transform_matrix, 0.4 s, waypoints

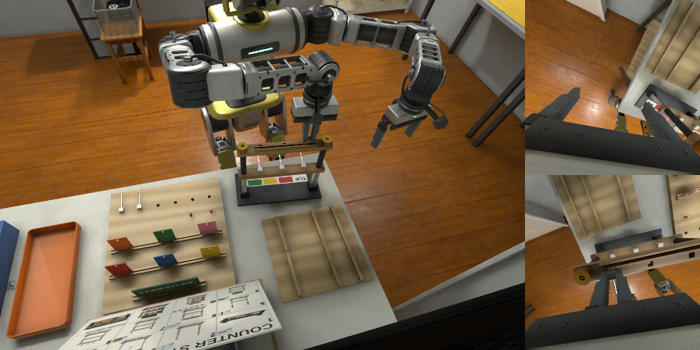R 367 43 273, 8 -2 -100, -27 -96 0, 13. L 444 278 253, 0 0 -100, 0 -100 0, 110. Base. Camera 824 -310 898, -51 24 -83, 39 92 3
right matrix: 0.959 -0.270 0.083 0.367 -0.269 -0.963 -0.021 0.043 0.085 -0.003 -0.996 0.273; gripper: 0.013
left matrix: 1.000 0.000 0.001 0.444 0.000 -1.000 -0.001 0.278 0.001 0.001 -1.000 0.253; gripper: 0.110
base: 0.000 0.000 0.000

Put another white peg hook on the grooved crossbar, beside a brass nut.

right matrix: 0.959 -0.270 0.083 0.367 -0.269 -0.963 -0.021 0.042 0.085 -0.002 -0.996 0.269; gripper: 0.000
